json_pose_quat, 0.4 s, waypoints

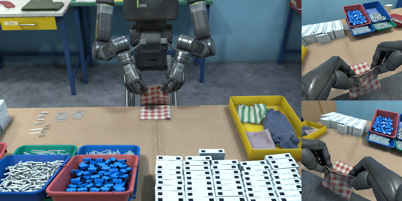R 515 -44 101, -11 46 -88, 99 0 -12, 0, tips 15 37 125, 21 52 126, 3 52 126, -12 47 122, -28 49 109. L 516 41 104, -11 -47 -88, -99 0 12, 0, tips 15 -37 125, 22 -49 125, 4 -50 126, -13 -47 122, -27 -49 109. Base. Camera 1724 -42 808, -85 2 -53, 3 100 -1
{"right": {"position": [0.515, -0.044, 0.101], "rotation": [0.211, -0.694, -0.677, -0.124], "gripper": 0.000, "thumb": [0.015, 0.037, 0.125], "index": [0.021, 0.052, 0.126], "middle": [0.003, 0.052, 0.126], "ring": [-0.012, 0.047, 0.122], "little": [-0.028, 0.049, 0.109]}, "left": {"position": [0.516, 0.041, 0.104], "rotation": [0.212, 0.696, -0.673, 0.129], "gripper": 0.000, "thumb": [0.015, -0.037, 0.125], "index": [0.022, -0.049, 0.125], "middle": [0.004, -0.050, 0.126], "ring": [-0.013, -0.047, 0.122], "little": [-0.027, -0.049, 0.109]}, "base": [0.000, 0.000, 0.000]}

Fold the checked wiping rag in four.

{"right": {"position": [0.544, -0.043, 0.073], "rotation": [0.257, -0.702, -0.660, -0.072], "thumb": [0.017, 0.059, 0.117], "index": [0.020, 0.039, 0.121], "middle": [0.004, 0.046, 0.123], "ring": [-0.012, 0.048, 0.122]}, "left": {"position": [0.545, 0.042, 0.076], "rotation": [0.257, 0.702, -0.659, 0.077], "thumb": [0.017, -0.060, 0.117], "index": [0.020, -0.038, 0.121], "middle": [0.005, -0.044, 0.123]}}
